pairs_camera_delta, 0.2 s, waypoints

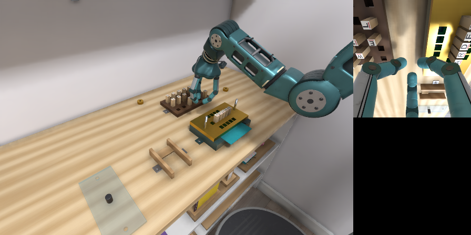R 87 -71 672, -13 83 54, 19 55 -81, 22, tips 0 -20 153, 17 10 153, -17 10 152. Base. Camera 1261, 2 -78 -63

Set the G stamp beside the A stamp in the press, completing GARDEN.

position x=-40 y=-24 z=+45 rotation rx=+1.9 ry=+1.3 rz=-1.3 grip=-1 thumb thumb_x=+0 thumb_y=+1 thumb_z=+0 index index_x=-1 index_y=-1 index_z=+0 middle middle_x=+1 middle_y=+0 middle_z=+0 | base forward=+0 left=+0 turn_left=+0.0
